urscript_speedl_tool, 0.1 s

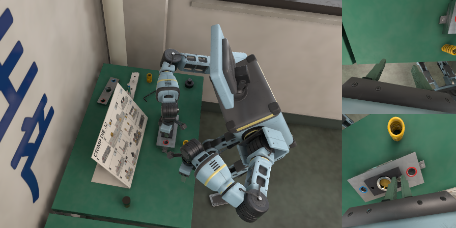R 63 1353 850, 0 100 0, -28 0 -96, 12. L 150 1284 601, 1 100 -1, 39 1 92, 70. Base. Camera 2260, 5 81 58, 100 -6 0

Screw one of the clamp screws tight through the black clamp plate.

speedl(in_tool([-0.002, -0.003, 0.001, -0.02, 0.03, 2.19]), a=5) # right
rq_move(254) # right
speedl(in_tool([0.000, 0.000, 0.000, 0.00, 0.00, 0.00]), a=5) # left
rq_move(93) # left
set_base([0.000, 0.000, 0.00])
